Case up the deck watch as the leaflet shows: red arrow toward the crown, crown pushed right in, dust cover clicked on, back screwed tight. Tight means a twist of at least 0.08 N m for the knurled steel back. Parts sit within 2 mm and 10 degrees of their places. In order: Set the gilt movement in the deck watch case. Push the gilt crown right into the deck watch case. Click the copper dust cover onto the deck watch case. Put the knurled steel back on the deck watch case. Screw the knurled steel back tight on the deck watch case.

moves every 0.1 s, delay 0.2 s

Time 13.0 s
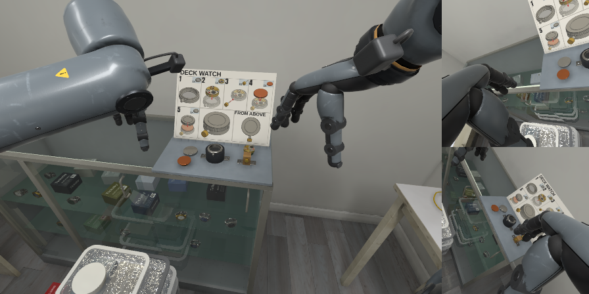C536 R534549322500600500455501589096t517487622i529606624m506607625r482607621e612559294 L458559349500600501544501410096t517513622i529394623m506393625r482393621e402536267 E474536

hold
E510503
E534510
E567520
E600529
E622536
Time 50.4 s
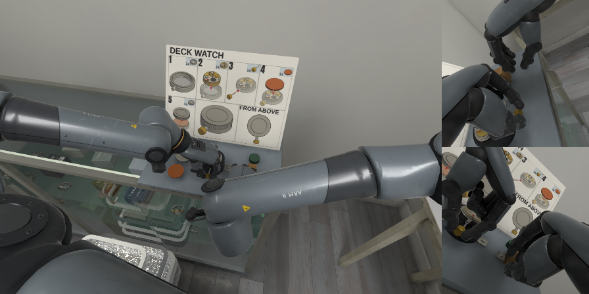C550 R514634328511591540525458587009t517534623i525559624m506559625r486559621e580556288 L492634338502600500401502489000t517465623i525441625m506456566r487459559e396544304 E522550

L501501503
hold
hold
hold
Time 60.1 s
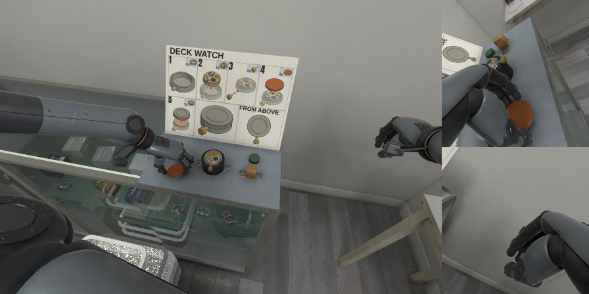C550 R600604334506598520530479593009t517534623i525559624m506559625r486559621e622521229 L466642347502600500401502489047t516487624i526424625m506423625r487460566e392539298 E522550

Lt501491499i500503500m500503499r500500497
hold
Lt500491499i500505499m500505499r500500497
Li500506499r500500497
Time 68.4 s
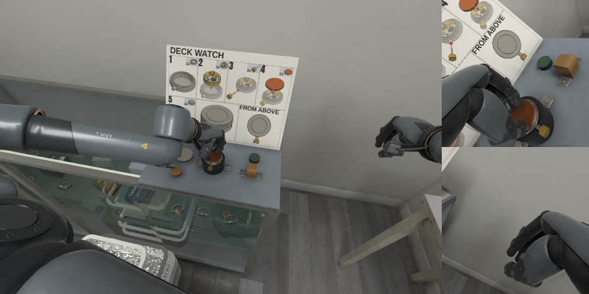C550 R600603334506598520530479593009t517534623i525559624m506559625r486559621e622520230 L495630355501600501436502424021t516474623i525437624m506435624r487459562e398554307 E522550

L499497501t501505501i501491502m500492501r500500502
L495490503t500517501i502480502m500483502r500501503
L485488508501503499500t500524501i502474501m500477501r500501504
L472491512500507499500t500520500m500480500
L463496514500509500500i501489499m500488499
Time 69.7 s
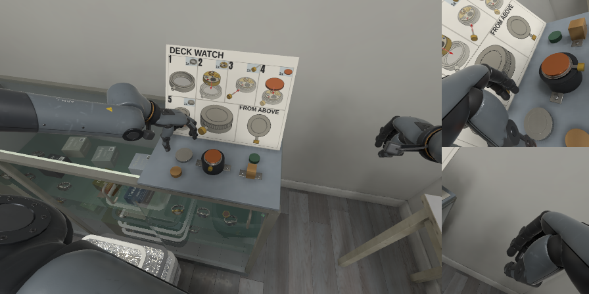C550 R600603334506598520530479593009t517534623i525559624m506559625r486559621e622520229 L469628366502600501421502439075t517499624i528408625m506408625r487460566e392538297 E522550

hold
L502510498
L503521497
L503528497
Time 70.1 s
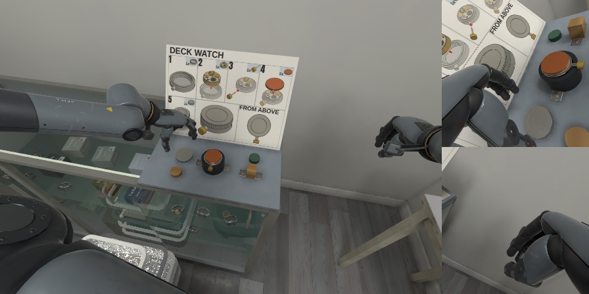C550 R600603334506598520530479593009t517534623i525559624m506559625r486559621e621520230 L469630366502600501421502439075t517499624i528407625m506408625r487460566e392539297 E522550

L502528497
L501523498
L501516499e502507505
L501508499e503504504
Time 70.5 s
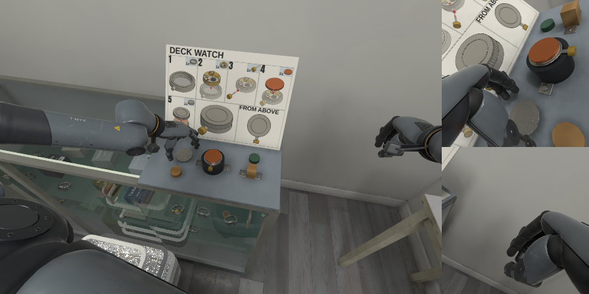C550 R600603334506598520530479593009t517534623i525559624m506559625r486559621e622520229 L470641365502600501421502439075t517499624i528407625m506408625r487460566e393546300 E522550

hold
hold
L499501500
Lt500498500i500503500m500503500
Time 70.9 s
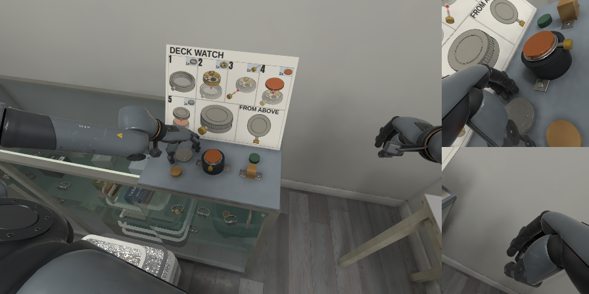C550 R600603334506598520530479593009t517534623i525559624m506559625r486559621e621520230 L471643365502600501421502439076t516500624i528407625m506408624r487460566e393547301 E522550

L499501501t500496500i500505500m500505500
L499500501
L499500501t500495500i500505500m500505500
Lt500495500i500505500m500505500
Lt500495500i500505500m500505500
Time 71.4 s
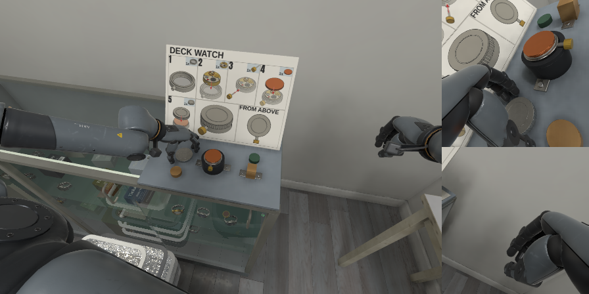C550 R600603334506598520530479593009t517534623i525559624m506559625r486559621e622520230 L470643365502600501421502439069t517497624i527412625m506412624r487460566e393547301 E522550

Lt500495500i500505500m500505500
Lt500495500i500505500m500505500
Lt500495500i500505500m500505500
Lt500495500i500505500m500505500
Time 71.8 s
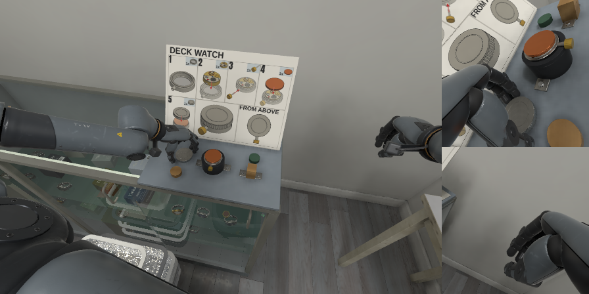C550 R600603334506598520530479593009t517534623i525559624m506559625r486559621e622520230 L470643365502600501421502439059t517494624i527418625m506418624r487460566e393547301 E522550

Lt500495500i500505500m500505500
Lt500497500i500501500m500501500
Lt501491500i500502500m500502500r500500499
Lt501486499i500504499m500504499r500500497
Lt501485499i500506499m500505498
Lt501485499i499508499m500507498r500500497
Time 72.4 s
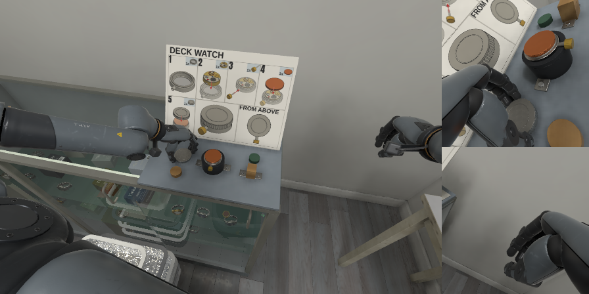C550 R600603334506598520530479593009t517534623i525559624m506559625r486559621e622520230 L470643365502600501421502439053t517491623i526422625m506422625r487460565e393547301 E522550

Lm500508498r500500497
L500498501r500500497
L500492500m500507499r500500497
L500484500500499500500
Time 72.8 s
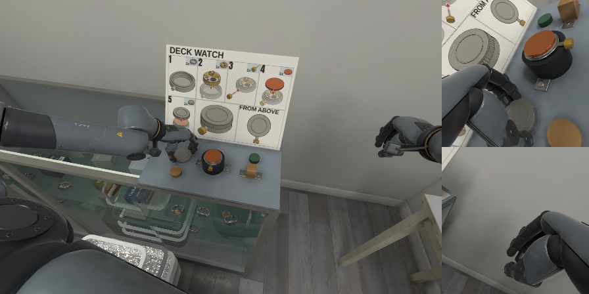C550 R600603334506598520530479593009t517534623i525559624m506559625r486559621e622520230 L470643365502600501421502439051t517490623i526423625m506422624r487460561e393546301 E522550

L500473500t500485499r500499497
L501464500500498500500
L506458498500495500500
L512460495500492500500t501485499r500499499
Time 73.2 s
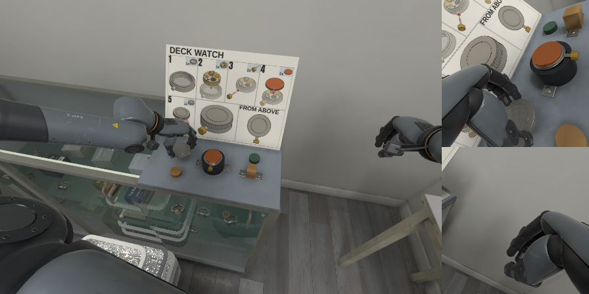C550 R600603334506598520530479593009t517534623i525559624m506559625r486559621e622520229 L470632365502600501422502438051t516490623i526423625m506422625r487459558e392540298 E522550

L522476492499488501500
L530493490499485501500
L532501490500484500500
L530502491501485499500
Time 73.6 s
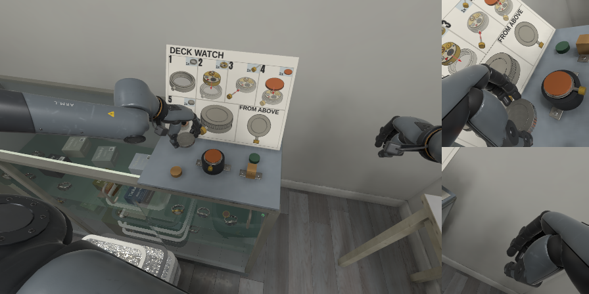C550 R600603334506598520530479593009t517534623i525559624m506559625r486559621e622520230 L479621362501600501433501426051t516490623i526423625m506422625r487458557e393539298 E522550

L524502492501488499500
L517501493500492500500
L509500496500496500500
L503500498
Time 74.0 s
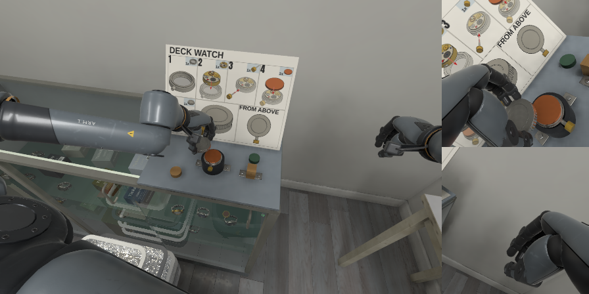C550 R600603334506598520530479593009t517534623i525559624m506559625r486559621e621520229 L489622358501600501448502415051t516490623i526423625m506422625r487458557e395546304 E522550

hold
hold
L505504497
L511509495
L514511494
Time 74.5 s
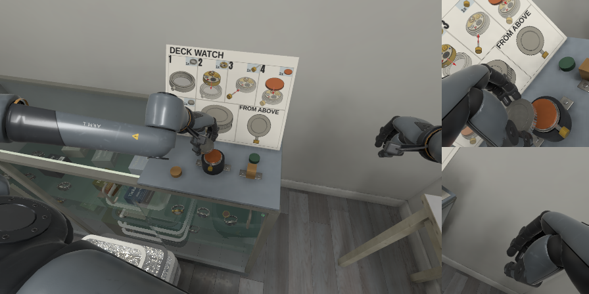C550 R600603334506598520530479593009t517534623i525559624m506559625r486559621e622520229 L490622358501600502449502414051t516490623i526423625m506422625r487458557e396548305 E522550

L513512494
L509512495t503485499r500499499
L504512497e504507504
L501509499
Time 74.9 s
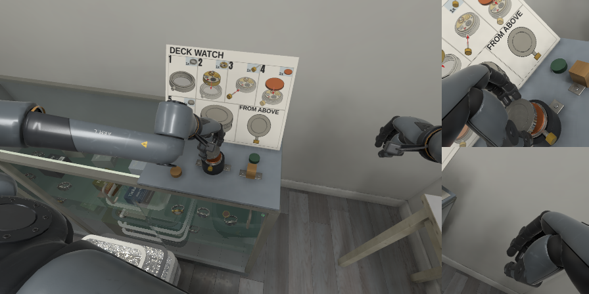C550 R600603334506598520530479593009t517534623i525559624m506559625r486559621e621520229 L495627355501600501449502414051t516490623i526423625m506422625r487458557e399554308 E522550

L501506500
L500504500
hold
Lt500485499
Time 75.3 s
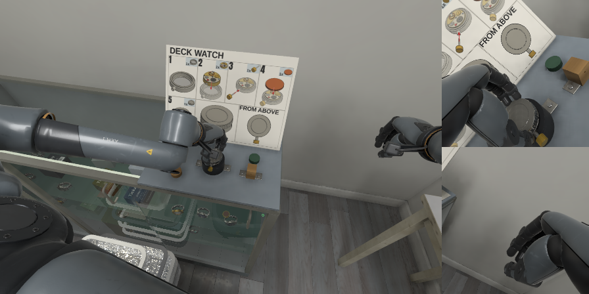C550 R600604334506598520530479593009t517534623i525559624m506559625r486559621e622520230 L496631355501600501449502414051t518490624i526423625m506422625r486457556e400556309 E522550

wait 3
L500501500
hold
hold
L500501500500506500500
L500501500500513500500
